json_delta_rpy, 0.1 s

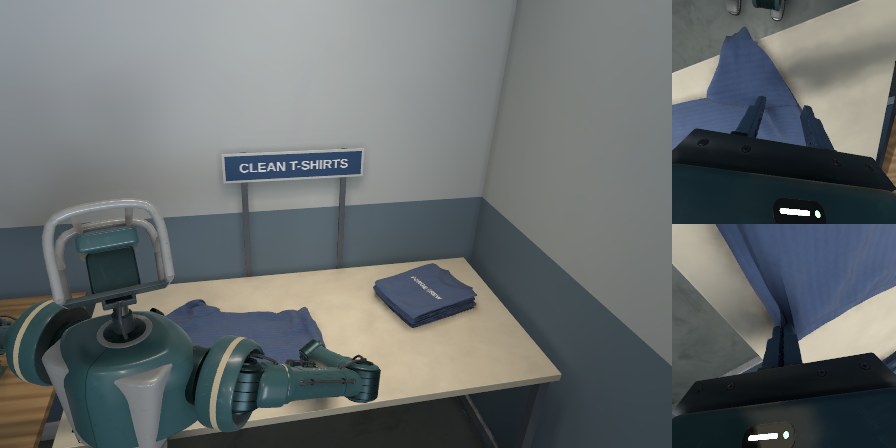R 520 -279 835, 33 -9 -94, 90 32 29, 3. L 291 235 914, 1 0 -100, 5 100 0, 50. Base. Camera -651 -584 2045, 86 21 -46, 25 -97 3

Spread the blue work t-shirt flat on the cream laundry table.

{"right": {"position": {"x": -7.6, "y": -1.7, "z": 0.2}, "rotation": {"roll": 0.0, "pitch": 0.0, "yaw": -1.1}}, "base": {"forward": 3.4, "left": -6.5, "turn_left": 1.0}}
